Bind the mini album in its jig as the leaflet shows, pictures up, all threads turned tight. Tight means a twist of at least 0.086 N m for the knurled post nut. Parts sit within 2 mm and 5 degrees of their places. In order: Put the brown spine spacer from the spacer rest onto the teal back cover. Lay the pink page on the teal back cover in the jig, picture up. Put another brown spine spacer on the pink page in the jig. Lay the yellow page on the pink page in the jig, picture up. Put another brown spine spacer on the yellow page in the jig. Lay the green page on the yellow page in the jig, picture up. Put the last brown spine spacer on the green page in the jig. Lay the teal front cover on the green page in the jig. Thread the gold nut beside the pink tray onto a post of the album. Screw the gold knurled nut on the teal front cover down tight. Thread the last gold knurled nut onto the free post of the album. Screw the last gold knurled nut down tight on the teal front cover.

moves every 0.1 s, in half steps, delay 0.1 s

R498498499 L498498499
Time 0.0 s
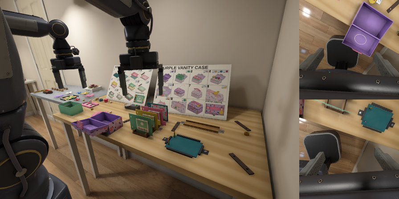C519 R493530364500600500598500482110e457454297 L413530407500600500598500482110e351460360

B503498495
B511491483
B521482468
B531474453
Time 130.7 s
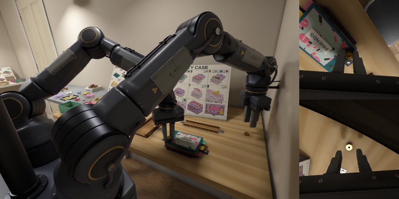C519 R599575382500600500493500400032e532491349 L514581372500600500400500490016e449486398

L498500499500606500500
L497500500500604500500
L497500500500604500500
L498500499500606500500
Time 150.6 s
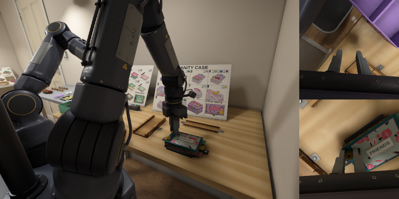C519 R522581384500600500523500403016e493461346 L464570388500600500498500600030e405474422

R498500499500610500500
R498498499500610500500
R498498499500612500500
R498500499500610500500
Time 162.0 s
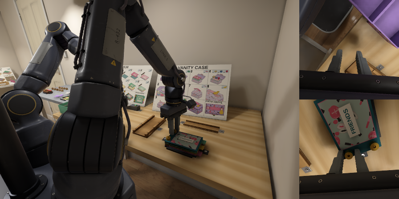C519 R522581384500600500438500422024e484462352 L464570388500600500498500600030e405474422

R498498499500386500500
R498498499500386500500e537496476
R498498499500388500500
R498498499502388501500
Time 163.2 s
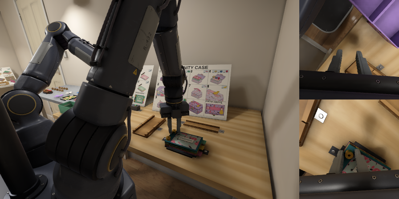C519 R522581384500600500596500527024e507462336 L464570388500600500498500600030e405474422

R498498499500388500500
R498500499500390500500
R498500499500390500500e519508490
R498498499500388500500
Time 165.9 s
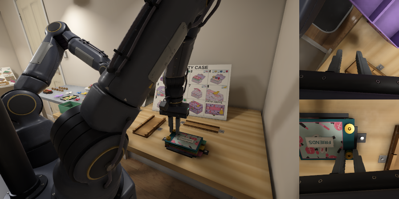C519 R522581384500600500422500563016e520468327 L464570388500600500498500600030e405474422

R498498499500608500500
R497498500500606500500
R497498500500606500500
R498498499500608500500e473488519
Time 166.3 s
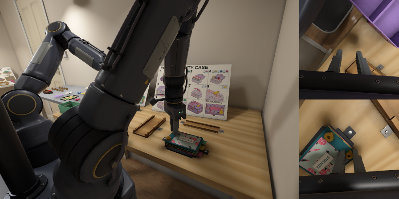C519 R522581384500600500491500600016e516466330 L465570388500600500498500600030e405474422

R498498499500608500500
R498498499500608500500
R498498499500608500500
R498500499500606500500
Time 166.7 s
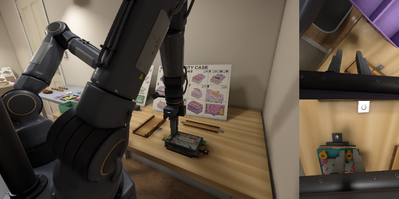C519 R522581384500600501566500576016e510463333 L465570388500600500498500600030e405474422

R498500499499606502500
R498498499499606502500
R498498499500608500500
R498498499500606500500
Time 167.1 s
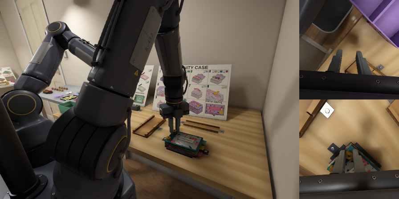C519 R522581384500600501600500505016e505462337 L464570388500600500498500600030e405474422

R498498499500606500500
R498500499499606502500
R497500500499608502500
R498498499500608500500e462498528
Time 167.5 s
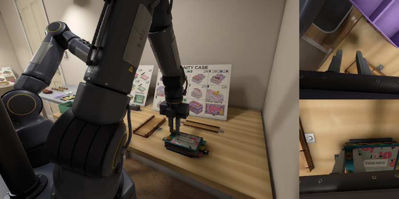C519 R522581384500600500574500432016e499461341 L464570388500600500498500600030e405474422

R498498499500606500500
R498500499500606500500
R498500499500606500500
R498498499500608500500
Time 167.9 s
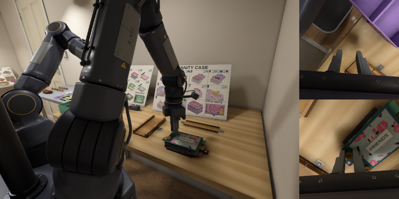C519 R522581384500600500503500400016e491461347 L464570388500600500498500600030e405474422

R498500499500606500500
R497500500500606500500
R498500499500608500500
R498500499500606500500
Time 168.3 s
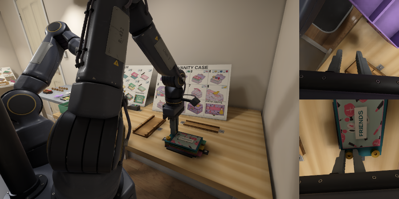C519 R522581384500600500430500428016e483462353 L464570388500600500498500600030e405474422

R498500499500606500500
R498500499500606500500
R498500499500608500500
R498500499500602500500
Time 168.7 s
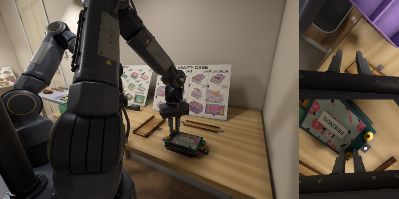C519 R522581384500600500400500499016e474466359 L464570388500600500498500600030e405474422

R498500499500564500500
R497500500500524500500
hold
hold
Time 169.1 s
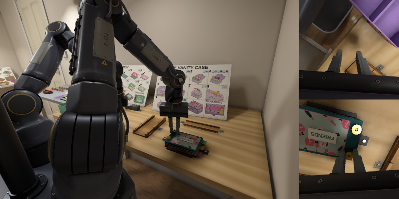C519 R522581384500600500404500527016e471467362 L464570388500600500498500600030e405474422

R498500499500500500514
hold
hold
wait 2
R498498499
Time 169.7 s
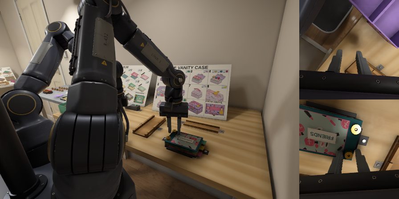C519 R522581384500600500404500527030e470468362 L464570388500600500498500600030e405474422

R498494499500500500515
R500468497
R500438497
R498412499
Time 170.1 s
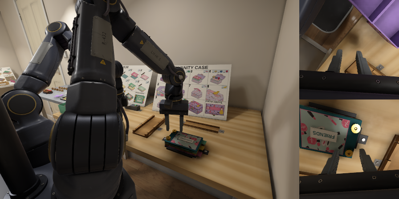C519 R522575384500600500404500527045e468465359 L464570388500600500498500600030e405474422

R498402499
R498410499
R498434499
R500462497
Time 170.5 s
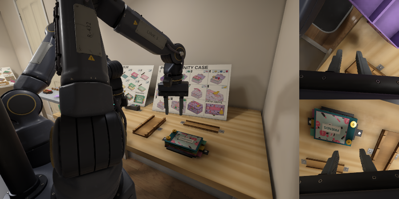C519 R522558384500600500404500527045e463460351 L464570388500600500498500600030e405474422

hold
hold
hold
hold
hold
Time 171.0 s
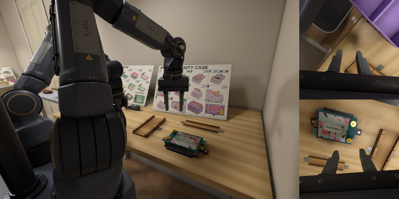C519 R522555384500600500404500527045e462459349 L464570388500600500498500600030e405474423

R500500500
hold
hold
hold
hold
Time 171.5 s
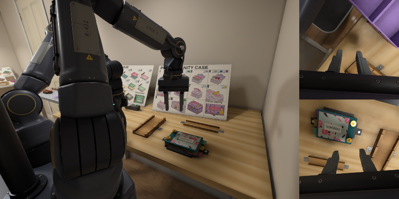C519 R522555384500600500404500527045e463459349 L464570388500600500498500600030e405474422

hold
hold
hold
hold
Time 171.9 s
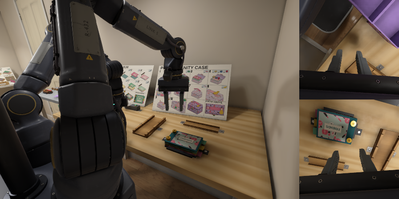C519 R522555384500600500404500527045e463459349 L464570388500600500498500600030e405474422

hold
hold
hold
hold
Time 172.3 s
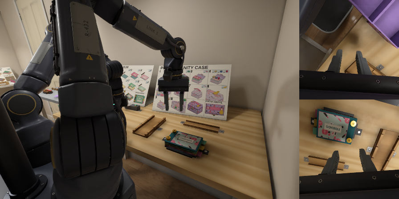C519 R522555384500600500404500527045e463459349 L464570388500600500498500600030e405474422

done
